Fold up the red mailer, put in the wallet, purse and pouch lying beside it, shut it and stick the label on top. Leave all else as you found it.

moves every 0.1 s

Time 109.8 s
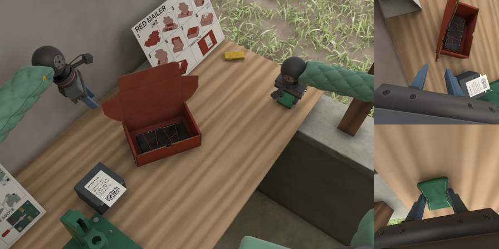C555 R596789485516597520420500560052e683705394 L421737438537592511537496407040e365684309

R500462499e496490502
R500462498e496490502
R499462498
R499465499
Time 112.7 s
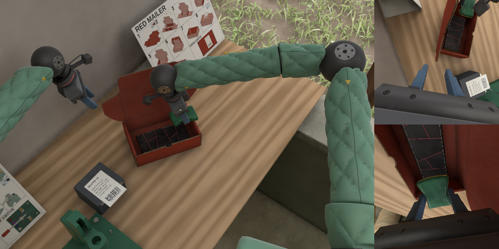C555 R491765443525596510463500593052e600682426 L420737438537592511537496407040e365684309

R480527491
R495524496
R502522499
R502521500e491514503
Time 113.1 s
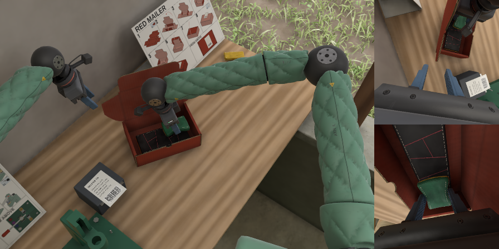C555 R485776441525596510463500593052e594688428 L421737438537592511537496407040e365684309

R501518500
R501514500
R501511499
R501509499500500500521
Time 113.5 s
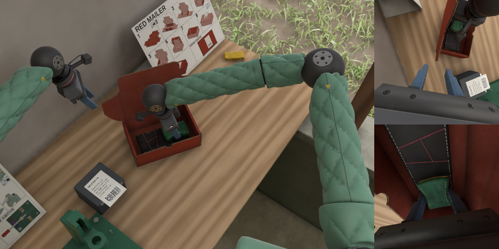C555 R485783441524596510463500593052e593691428 L420737438537592511537496407040e365684309

R502505500
R502501500
hold
hold
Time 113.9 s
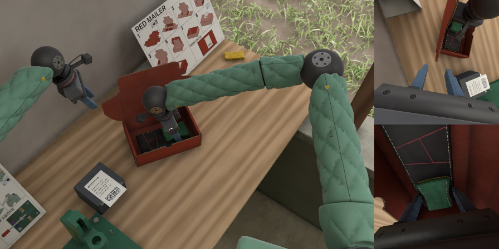C555 R485784441525596510463500593073e592692429 L420737438537592511537496407040e365684309

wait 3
R503499500
hold
R502498500
hold
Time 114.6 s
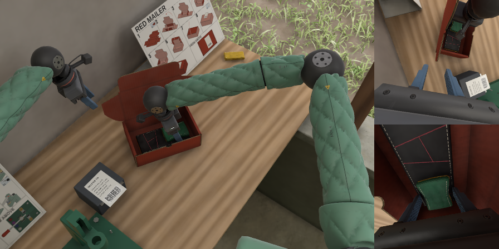C555 R485784441525596510463500593073e593692429 L420737438537592511537496407040e365684309

hold
R501485499
R501471499
R501462500
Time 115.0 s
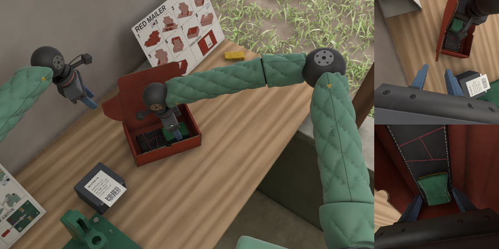C555 R485779441525596510463500593073e594689428 L420737438537592511537496407040e365684309

R504464500
R515463505500501502500e514488497
R529465511499503503500e530489496
R545477518499505504500e544498496
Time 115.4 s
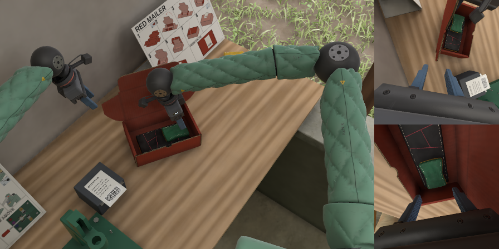C555 R491764443523597509464499593073e602683426 L420737438537592511537496407040e365684309

R554490522498507505500e552509496
R558498524498508506500e557513494
R557499524498508507500e556513491
R555498526499507507500
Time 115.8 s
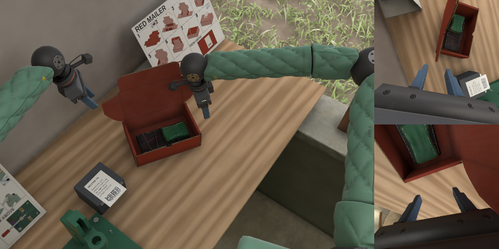C555 R513762452515599505474499597073e627685422 L421737438537592511537496407040e365684309

R551499529499507506500
R539499540498508506500
R525499550498508506500
R505499557499508506500e488511507
